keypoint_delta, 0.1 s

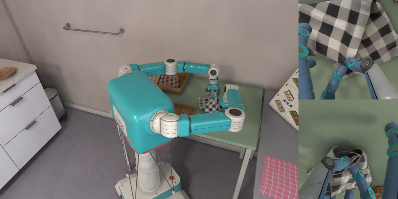R 402 1050 1145, -6 96 26, -99 -9 8, 0, tips 0 -4 122, 76 0 122, 0 6 121, -75 0 122. L 361 1031 1259, 3 99 -10, -100 2 -6, 0, tips 0 2 122, 76 0 121, 0 -10 121, -75 0 122. Base. Camera 1095, -6 62 78, 100 9 0

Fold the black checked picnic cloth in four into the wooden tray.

R500500500t500516489i499500500m500480486r500500500 L499496502500500498500499498t500482486m500527480r499500500 B500500500
